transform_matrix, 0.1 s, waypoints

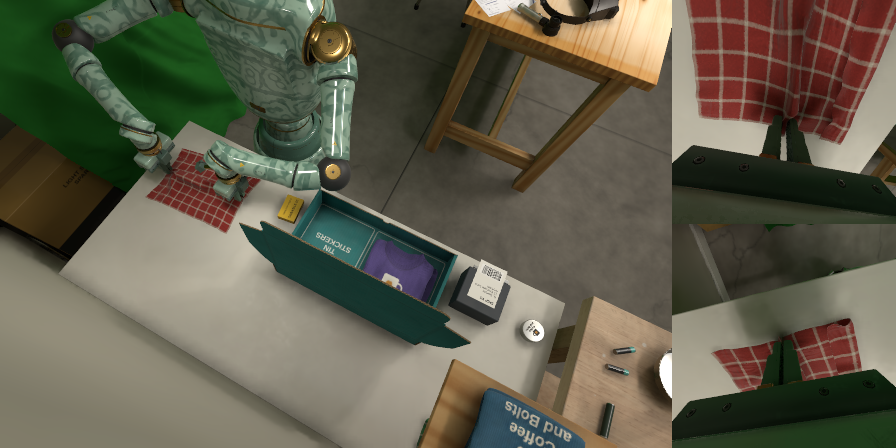R 467 -150 806, -1 -1 -100, -100 1 1, 2. L 437 101 806, 0 0 -100, -100 0 0, 9. Base. Camera 792 599 1864, -36 -17 -92, -46 89 2
right matrix: -0.008 -1.000 -0.008 0.467 -1.000 0.008 -0.008 -0.150 0.008 0.008 -1.000 0.806; gripper: 0.002
left matrix: -0.001 -1.000 0.000 0.437 -1.000 0.001 -0.002 0.101 0.002 0.000 -1.000 0.806; gripper: 0.009
base: 0.000 0.000 0.000

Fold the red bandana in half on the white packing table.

right matrix: -0.010 -1.000 -0.013 0.466 -1.000 0.010 -0.003 -0.150 0.004 0.013 -1.000 0.827
left matrix: -0.001 -1.000 0.003 0.440 -1.000 0.001 0.001 0.101 -0.001 -0.003 -1.000 0.828; gripper: 0.005
